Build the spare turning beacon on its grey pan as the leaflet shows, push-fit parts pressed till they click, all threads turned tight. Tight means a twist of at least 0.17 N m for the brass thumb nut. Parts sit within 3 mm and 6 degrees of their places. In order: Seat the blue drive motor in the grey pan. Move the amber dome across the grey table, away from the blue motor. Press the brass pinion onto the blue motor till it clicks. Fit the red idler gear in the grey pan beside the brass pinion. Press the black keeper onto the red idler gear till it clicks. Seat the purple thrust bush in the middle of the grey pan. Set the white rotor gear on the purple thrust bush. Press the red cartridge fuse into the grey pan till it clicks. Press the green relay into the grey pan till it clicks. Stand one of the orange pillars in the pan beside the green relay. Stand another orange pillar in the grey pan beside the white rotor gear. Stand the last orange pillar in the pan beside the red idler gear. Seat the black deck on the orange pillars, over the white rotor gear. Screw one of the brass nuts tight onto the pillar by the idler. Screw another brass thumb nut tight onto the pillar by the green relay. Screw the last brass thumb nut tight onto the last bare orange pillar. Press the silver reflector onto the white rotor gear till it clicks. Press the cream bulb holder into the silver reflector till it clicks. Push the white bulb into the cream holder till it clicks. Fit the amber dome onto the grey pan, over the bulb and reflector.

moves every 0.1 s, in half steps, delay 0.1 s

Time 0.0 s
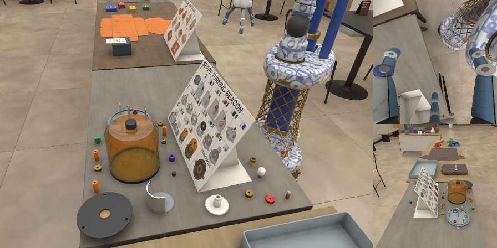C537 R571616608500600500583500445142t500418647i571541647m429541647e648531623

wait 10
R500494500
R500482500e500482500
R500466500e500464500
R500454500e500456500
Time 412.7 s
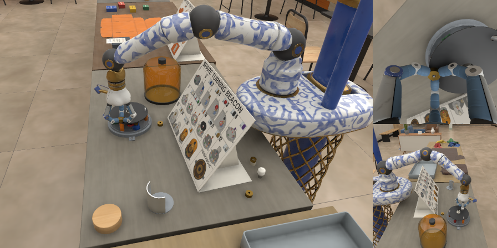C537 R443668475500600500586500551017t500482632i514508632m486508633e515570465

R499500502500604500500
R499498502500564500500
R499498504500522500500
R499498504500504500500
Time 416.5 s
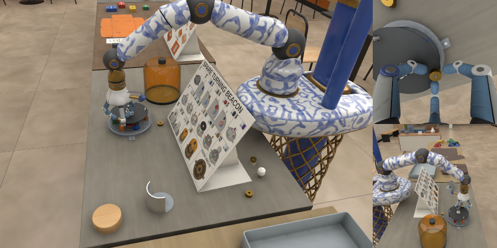C537 R442668475500600500441500419035t500475632i522513633m478513632e512565486

R500500500499390502500
R499500504499390502500
R499500502498390499500
R501500498500390500500
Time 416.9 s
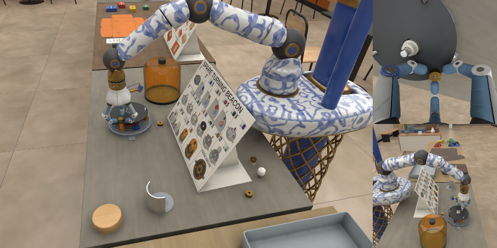C537 R442668475500600500519500402034t500475632i522513633m478513632e512566491

R501500498500390500500
R500500500497390501500
R500498500497390501500
R502498501499390502500
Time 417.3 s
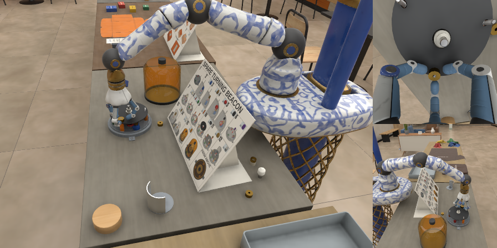C537 R442668475500600500585500447034t500475632i522513633m478513632e511569496

R502500501499390502500
R500500500500398500500
R500500500500436500500
R499500502500476500500
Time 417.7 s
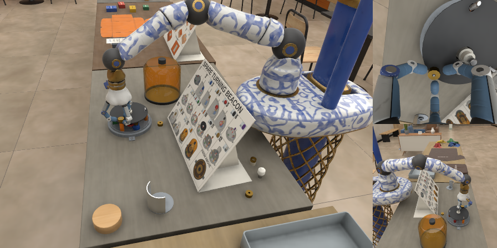C537 R443668475500600500598500520034t500475632i521513632m478513632e511571500

hold
hold
Rt500503500i499498500m502499500
Rt500505500i497497500m504498500
hold
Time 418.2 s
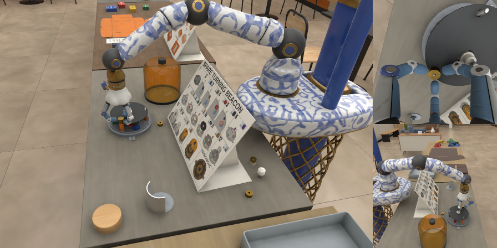C537 R442668475500600501597500525032t500476632i520512632m478512632e511571500

R500500500499504502500t500504500i496498501m504498500
Rt500498500m504498500
Ri496498500m504498500
Rt500498500i495497500m504498500
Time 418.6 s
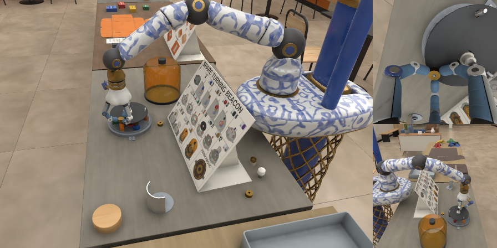C537 R442668475499600500597500524023t500479633i516509633m483510632e511571500

R500500500498508499500i498499500m504498500
R500500500501544498500t500503499i496498498m503498498
R500500500501582498500t500508496i490495492m509495493
R499500497500602500500t500512493i485492487m515491488
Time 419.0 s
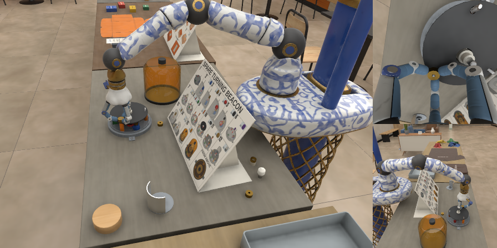C537 R443668475500600500599500510021t500478632i514508633m485509633e511570500

R498498499500610500500t500511493i485492487m514490488
R497498501501610498500t500510494i485492488
R497498501503610499500
R499498502503610499500
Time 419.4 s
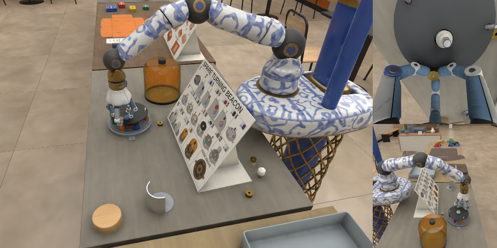C537 R443668474500600499578499437017t500481631i513507632m487510632e511568496

R499498504502610501500
R499498504500610500500
R500498504501610498500
R500498504501610498500
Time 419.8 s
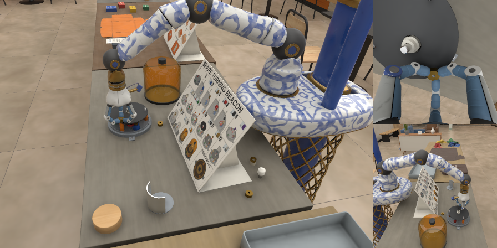C537 R442668474500600499497499400017t500481631i513508632m487510632e512566489

R502498507503610499500
R502498507503610499500
R502498505501610498500
R504498506501610498500
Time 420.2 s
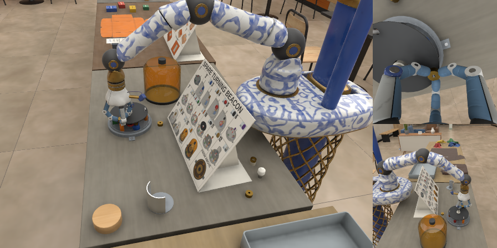C537 R442668474500600500433500426017t500482631i513508632m487510632e512566485

R504498506501610498500
R504498506501610498500
R504498506501610498500
R507498505501610498500
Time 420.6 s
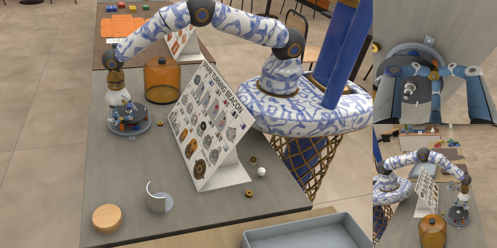C537 R442668474500600500400500499017t500482631i514508632m487511632e513566480

R507498505500610500500
R505498504501610498500
R506498502501610498500i483492487m513487488
R506498502503608499500
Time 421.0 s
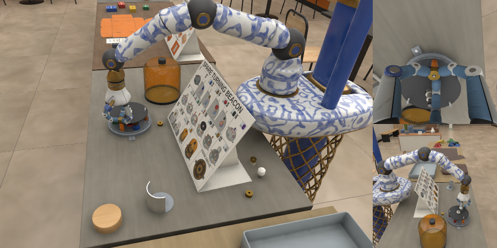C537 R442668475500600500431500572017t500482631i514508632m488511632e513566475

R506498502501610498500
R504498500500610500500
R504498500500610500500
R503498499500610500500
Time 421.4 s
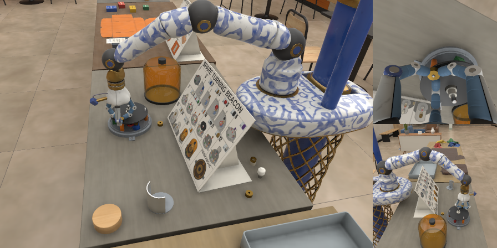C537 R442668475500600500505500600017t500481631i514507632m487510632e514568470

R503498499501610498500
R500498500500608500500
R500498500502604501500i484494488
R500498500502578501500
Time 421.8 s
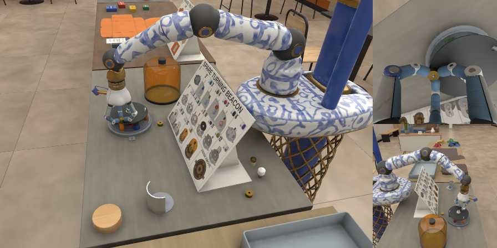C537 R443668475500600499576500565017t500481631i513507632m487509632e515569466

R498498499500548500500
R497498501500534500500
R497498501500532500500
R497498501502532501500
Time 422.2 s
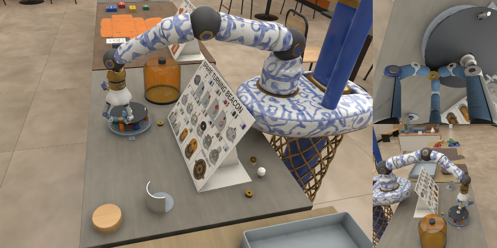C537 R443668475500600500597500526017t500481631i513508632m487509632e515571463

R497498501502532501500
R497498501500532500500
R497498501500530500500
R497498503502518501500
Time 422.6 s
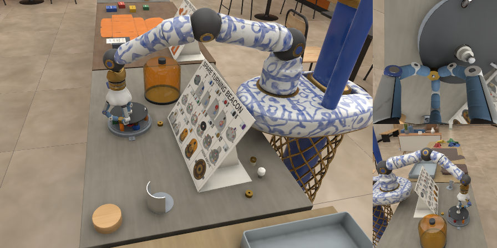C537 R443668475500600500600500502017t500481631i513508632m487510632e515571462

hold
hold
R500500500500500500500
hold
hold
